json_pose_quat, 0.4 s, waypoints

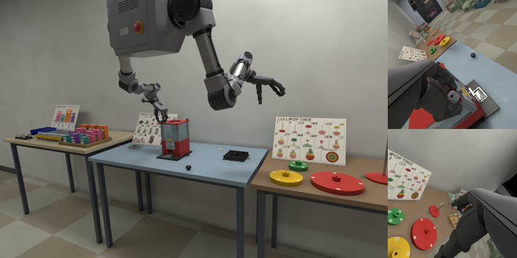R 480 -354 434, 5 -39 -92, 70 -64 30, 96, tips 15 -12 123, 26 105 124, 5 106 125, -16 106 122, -40 102 103. L 459 431 267, 0 1 -100, -7 100 1, 31, tips 15 -25 124, 22 -69 124, 5 -72 125, -12 -41 59, -28 -39 53. Base. Camera -694 -764 524, 77 60 -20, 61 -79 -4
{"right": {"position": [0.480, -0.354, 0.434], "rotation": [0.191, 0.905, 0.376, -0.053], "gripper": 0.096, "thumb": [0.015, -0.012, 0.123], "index": [0.026, 0.105, 0.124], "middle": [0.005, 0.106, 0.125], "ring": [-0.016, 0.106, 0.122], "little": [-0.040, 0.102, 0.103]}, "left": {"position": [0.459, 0.431, 0.267], "rotation": [0.000, -0.035, 0.999, 0.006], "gripper": 0.031, "thumb": [0.015, -0.025, 0.124], "index": [0.022, -0.069, 0.124], "middle": [0.005, -0.072, 0.125], "ring": [-0.012, -0.041, 0.059], "little": [-0.028, -0.039, 0.053]}, "base": [0.000, 0.000, 0.000]}

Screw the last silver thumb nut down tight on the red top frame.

{"left": {"position": [0.463, 0.432, 0.285], "rotation": [0.000, -0.030, 1.000, 0.006], "gripper": 0.034, "thumb": [0.015, -0.023, 0.125], "index": [0.022, -0.071, 0.125], "ring": [-0.011, -0.040, 0.066], "little": [-0.027, -0.038, 0.060]}}
